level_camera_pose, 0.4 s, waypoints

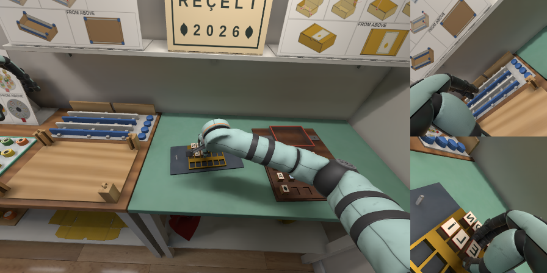R 8 476 400, 0 100 0, -22 0 98, 19, tips 12 24 104, 19 56 105, 5 55 105. L -353 181 273, 0 100 0, 13 0 -99, 81, tips 13 10 103, 18 -89 104, 3 -90 105. Base. Camera 509, 2 70 71, 100 -3 0
R502619350500600500478500598019t500500500i500500500m500500500 L412545318500600500513500401081t500500500i500500500m500500500 B500500500

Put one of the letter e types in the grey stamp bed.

R502619350500600500478500598021t500499500i500502500m500502500
